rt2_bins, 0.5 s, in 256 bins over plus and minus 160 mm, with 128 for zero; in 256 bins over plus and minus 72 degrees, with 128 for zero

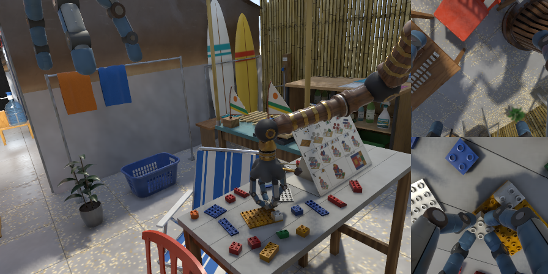R 535 -150 41, 0 0 -100, 43 90 0, 25, tips 0 -20 178, 23 0 179, 0 24 179, -21 0 179. L 368 478 633, 0 0 -100, 0 -100 0, 195, tips 0 110 179, 110 0 179, 0 -110 179, -110 0 179. Base. Camera -65 572 642, 75 -57 -33, -63 -77 -10

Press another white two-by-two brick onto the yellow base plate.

0 128 126 121 127 128 127 242 128 127 129 128 128 128 128 128 128 128 128 128 128 128 128 128 128 128 0 128 128 128 128 128 128 128 128 128 128 128 128 128 128 128
